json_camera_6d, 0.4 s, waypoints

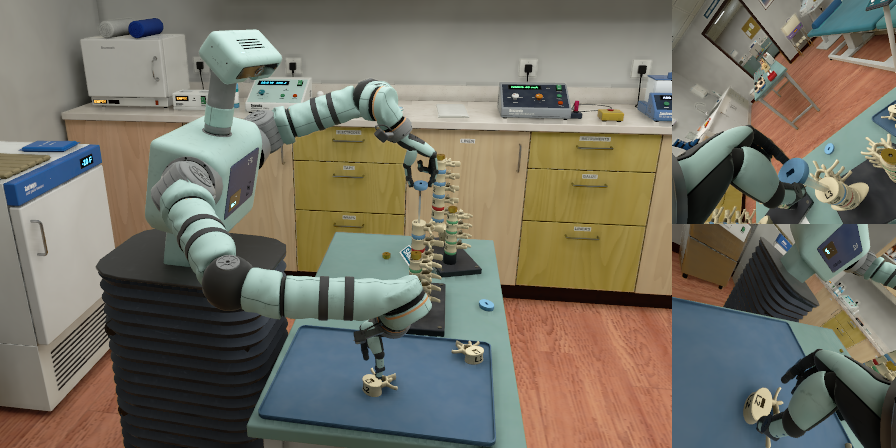R 67 258 1152, 1 93 36, -33 -33 88, 32, tips 13 9 105, 13 70 105, 5 36 63. L 192 -94 1411, 1 93 37, -100 1 0, 17, tips 13 -19 105, 12 -59 106, 6 -37 55. Base. Camera 724, -1 -93 -36
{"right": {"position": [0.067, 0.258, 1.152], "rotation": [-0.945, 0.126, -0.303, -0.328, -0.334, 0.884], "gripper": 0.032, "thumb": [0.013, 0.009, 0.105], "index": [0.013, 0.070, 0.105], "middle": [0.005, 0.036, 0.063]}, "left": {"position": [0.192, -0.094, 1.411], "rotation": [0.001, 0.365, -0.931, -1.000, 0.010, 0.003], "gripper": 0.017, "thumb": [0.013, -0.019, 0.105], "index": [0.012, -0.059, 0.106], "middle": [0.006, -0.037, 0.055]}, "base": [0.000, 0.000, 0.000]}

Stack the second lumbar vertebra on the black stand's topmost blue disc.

{"right": {"position": [0.067, 0.258, 1.153], "rotation": [-0.945, 0.126, -0.303, -0.328, -0.334, 0.884], "gripper": 0.032, "thumb": [0.013, 0.009, 0.105], "index": [0.013, 0.070, 0.105], "middle": [0.005, 0.036, 0.062]}, "left": {"position": [0.192, -0.093, 1.414], "rotation": [-0.008, 0.347, -0.938, -1.000, 0.009, 0.012], "gripper": 0.002, "thumb": [0.013, -0.030, 0.102], "index": [0.014, -0.048, 0.103], "middle": [0.006, -0.037, 0.054]}, "base": [0.000, 0.000, 0.000]}
